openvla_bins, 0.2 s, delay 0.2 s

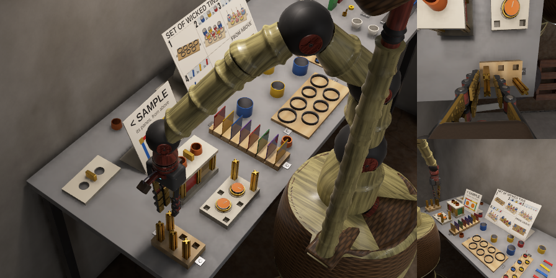R -105 180 1548, 0 67 74, 80 45 -40, 28. Base. Camera 1398, 2 -68 -74

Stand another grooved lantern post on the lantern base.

128 133 133 128 128 128 54 128 128 128
